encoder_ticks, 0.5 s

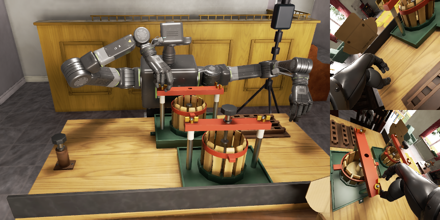R joints 126 35 -55 128 105 -93 57, 312 -46 248, 0 -1 -100, 71 70 0, 39, tips 12 22 124, 24 75 125, 6 75 125, -10 40 66, -22 39 60. L joints 88 100 -53 102 104 -74 -10, 419 505 138, 0 0 -100, -96 26 0, 19, tips 15 -29 125, 24 -64 126, 7 -64 126, -10 -40 66, -21 -39 60. Torso joints 144. Base. Camera 1340 -110 674, -88 7 -46, 7 100 0
3485,2446,1420,3507,3245,995,2698,39,12,22,124,24,75,125,6,75,125,-10,40,66,-22,39,60,3045,3183,1447,3210,3233,1201,1931,19,15,-29,125,24,-64,126,7,-64,126,-10,-40,66,-21,-39,60,144,0,0,2048

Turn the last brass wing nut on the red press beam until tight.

3510,2416,1423,3523,3258,997,2751,45,16,15,124,24,76,125,6,76,125,-10,40,65,-21,39,60,3045,3183,1447,3209,3233,1201,1930,19,15,-29,125,24,-64,126,7,-64,126,-10,-40,66,-21,-39,60,145,0,0,2048
